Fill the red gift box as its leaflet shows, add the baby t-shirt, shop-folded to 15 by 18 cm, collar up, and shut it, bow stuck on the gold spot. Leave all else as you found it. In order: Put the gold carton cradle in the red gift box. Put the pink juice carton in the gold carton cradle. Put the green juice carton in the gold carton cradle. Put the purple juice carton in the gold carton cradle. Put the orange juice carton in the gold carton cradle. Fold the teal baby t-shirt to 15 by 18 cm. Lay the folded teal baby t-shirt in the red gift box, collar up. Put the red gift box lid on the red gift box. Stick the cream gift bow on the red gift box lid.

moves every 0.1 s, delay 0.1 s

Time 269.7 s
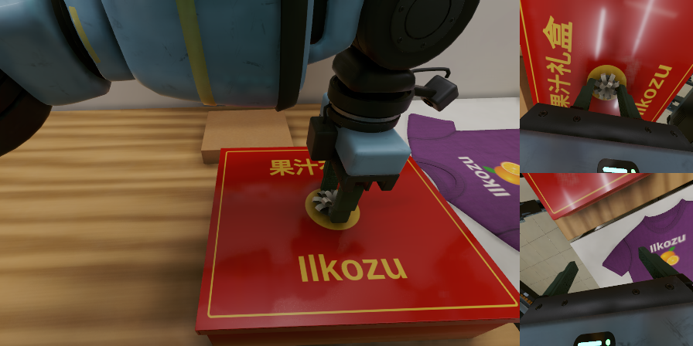C543 R588544291500600500513500599110e638525245 L523564300500600500503500400040e447515287 E497543

L500499500500500500496
L500499500500500500509
L500499500500500500497
hold
L500500500500500500509
L500500500500500500509
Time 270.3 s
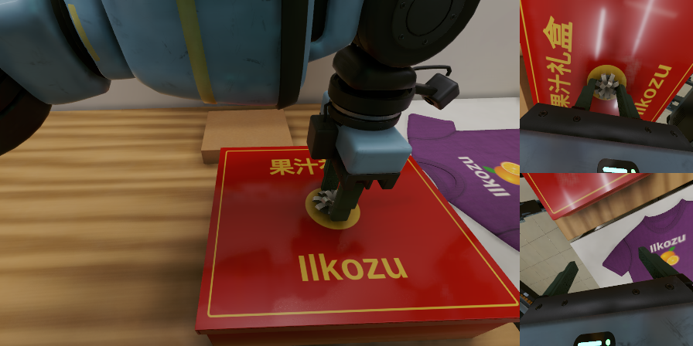C543 R588544291500600500513500599110e638525245 L523564300500600500503500400038e447515287 E497543

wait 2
L500501500
L500503500
L500503500
L500503500
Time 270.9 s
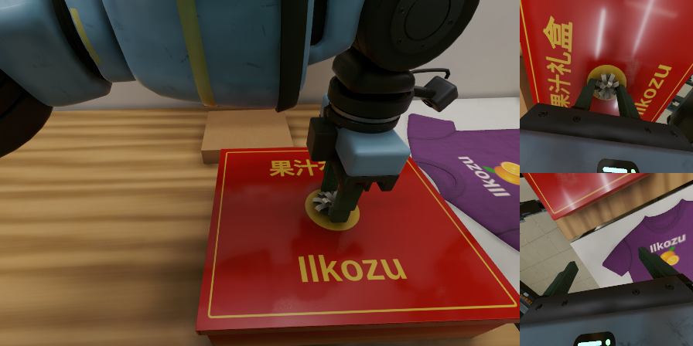C543 R588544291500600500513500599110e638525245 L523565300500600500503500400039e447515287 E497543

hold
hold
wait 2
L500501500500500500513
hold
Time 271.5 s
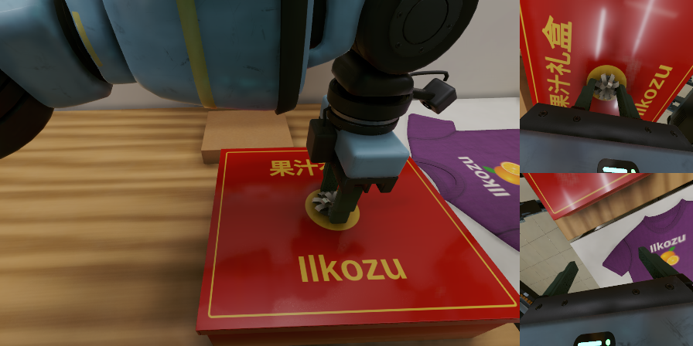C543 R588544291500600500513500599110e638525245 L523565300500600500503500400039e447515287 E497543

L500500500500500500523
L500498500
L500497500500500500510
L500494500
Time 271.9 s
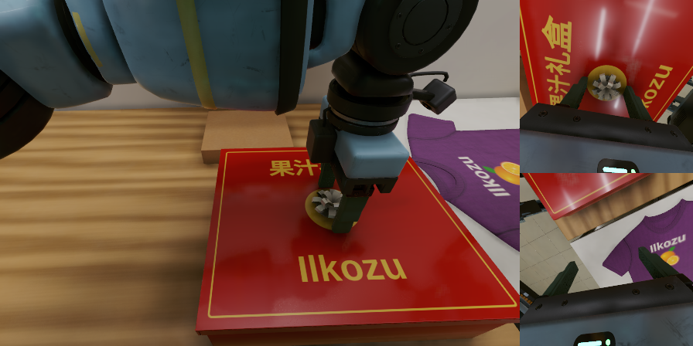C543 R588544291500600500513500599110e638525245 L523565300500600500503500400072e447515287 E497543

L500490500500500500510
L500484500e501491496
L498479499500500500511e500488495
L492475498e493487495
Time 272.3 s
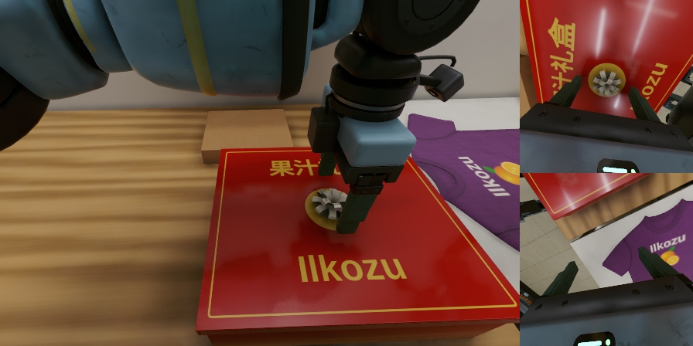C543 R588544291500600500513500599110e638525245 L523561300500600500503500400085e447513286 E497543

L485474498500498500512e487486495
L479478497
L477482497500498500500
L475488496500497500500
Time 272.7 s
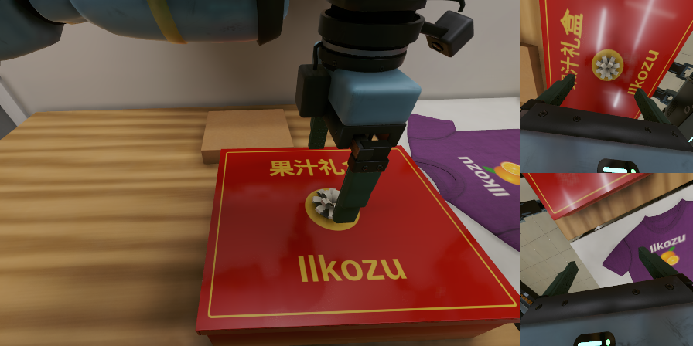C543 R588544291500600500513500599110e638525245 L516549299500600500505500400108e440507284 E497543

L473492496500497500500
L470495495499497500500e471496497
L468495494499497500500
L466496494500497500500
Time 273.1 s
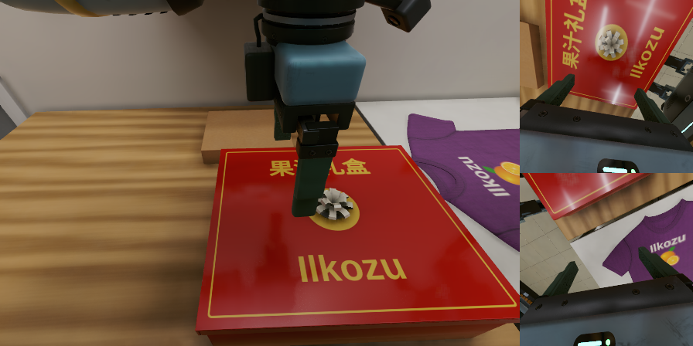C543 R588544291500600500513500599110e638525245 L504546297500600500510500400108e427505283 E497543

L464497494500497500500
L461498493500496501500e464500491
L459498492500496501500e462500488
L457497491499497500500e460503486
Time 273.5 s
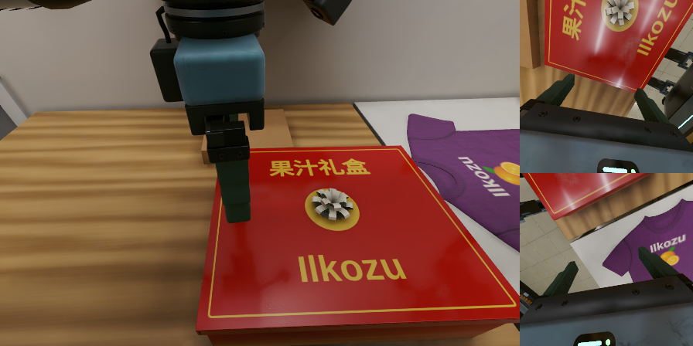C543 R588544291500600500513500599110e638525245 L490545295500600501514501401108e415506280 E497543

L455498491499497500500e459505484
L453499491500497500500
L455499491500497500500
L471500494
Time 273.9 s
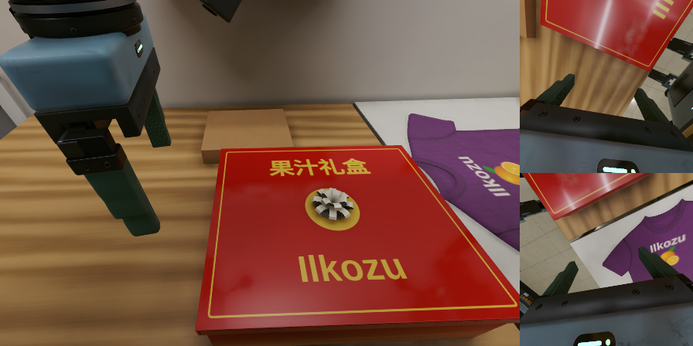C543 R588544291500600501513500599110e638525245 L468544291501600501520500402108e393509271 E497543

hold
hold
hold
L500500500
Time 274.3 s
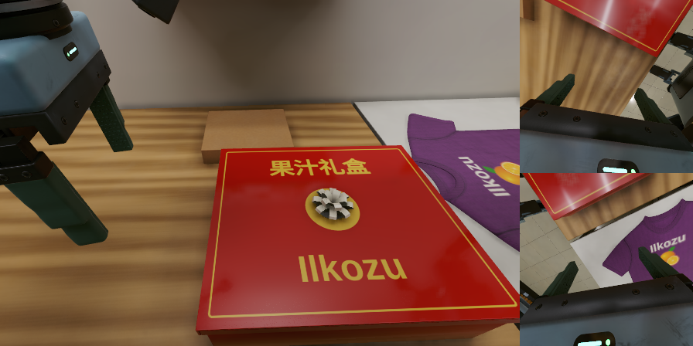C543 R588544291500600500513500599110e638525245 L463544290500600500521500402108e391510270 E497543

hold
hold
hold
hold
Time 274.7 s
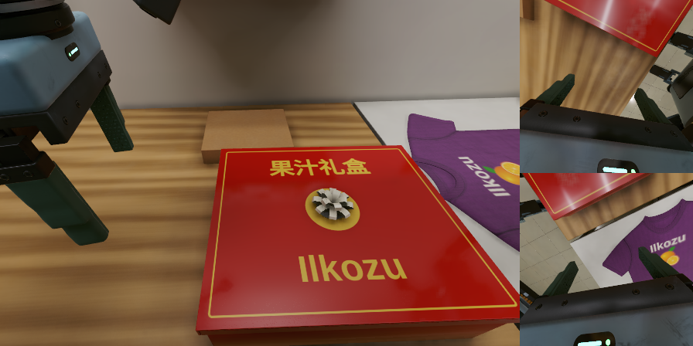C543 R588544291500600500513500599110e638525245 L463544290500600500521500402108e391510270 E497543

hold
hold
hold
hold
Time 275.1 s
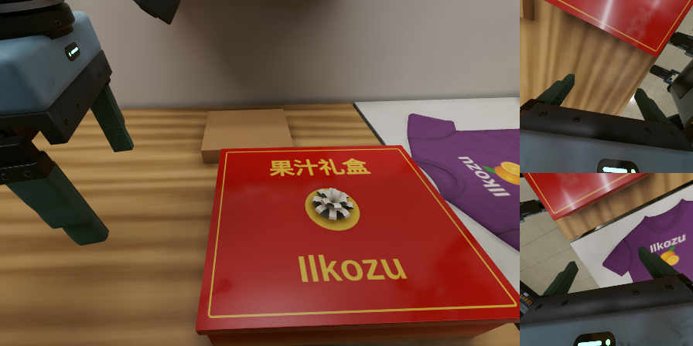C543 R588544291500600500513500599110e638525245 L463544290500600500521500402108e391510270 E497543

hold
hold
hold
hold
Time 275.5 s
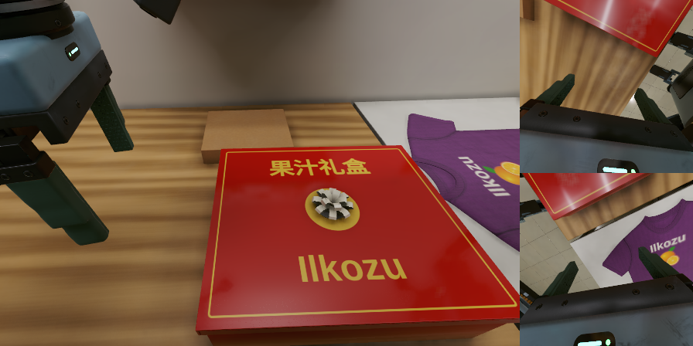C543 R588544291500600500513500599110e638525245 L463544290500600500521500402108e391510270 E497543

done
